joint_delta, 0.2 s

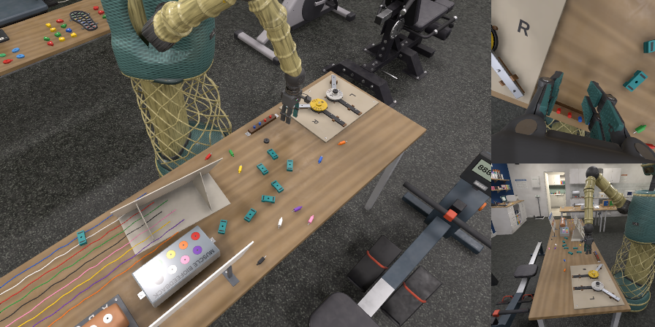R joints 132 14 14 118 -54 -25 73, 635 -186 110, 0 1 -100, -38 -93 -1, 46. Torso joints 688. Base. Camera 772 -1347 1232, -18 59 -79, 96 29 0

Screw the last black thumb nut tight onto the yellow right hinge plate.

R519551476546407497380500 T499 B500500500
